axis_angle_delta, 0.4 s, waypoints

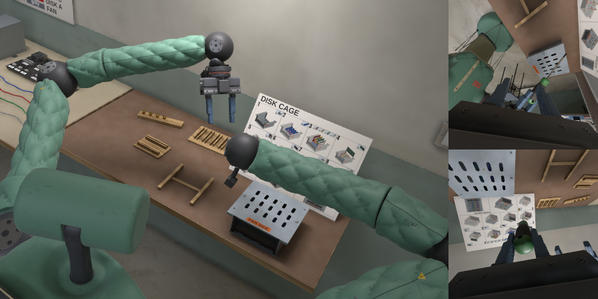R 643 -21 285, 74 25 -62, -33 94 -1, 32. L 676 103 327, -34 -41 -85, 76 -64 0, 54. Base. Camera -243 -410 1034, 70 37 -61, 55 -82 13

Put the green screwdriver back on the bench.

right position: -1.0 0.2 0.0; rotation: 0.14 -0.19 0.97 28.9; gripper: 0.0
left position: 0.0 -6.2 0.3; rotation: -0.88 0.47 0.09 0.7
base: 0.0 0.0 0.0
